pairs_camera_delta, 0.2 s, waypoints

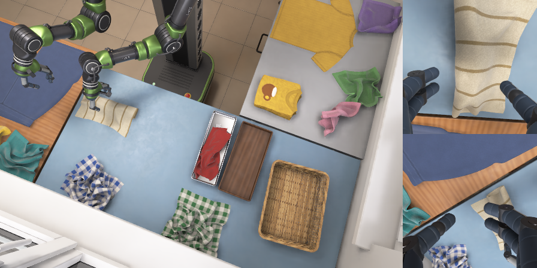R -680 -222 1111, -4 31 95, 75 -62 24, 39, tips 0 -29 146, 12 27 147, -12 27 147. L -472 -164 1238, -1 24 97, -35 91 -23, 83, tips 0 51 146, 12 -49 147, -12 -50 147. Base. Camera 1268, 1 -23 -97

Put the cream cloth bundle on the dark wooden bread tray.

R: position x=+0 y=+0 z=+0 grip=+1 index index_x=+0 index_y=-1 index_z=+0 middle middle_x=+0 middle_y=-1 middle_z=+0 | L: position x=+0 y=+1 z=+3 rotation rx=+0.0 ry=-0.1 rz=+0.0 grip=+1 thumb thumb_x=+0 thumb_y=+0 thumb_z=+0 index index_x=+0 index_y=+0 index_z=+0 middle middle_x=+0 middle_y=+0 middle_z=+0 | base forward=+0 left=+0 turn_left=+0.0
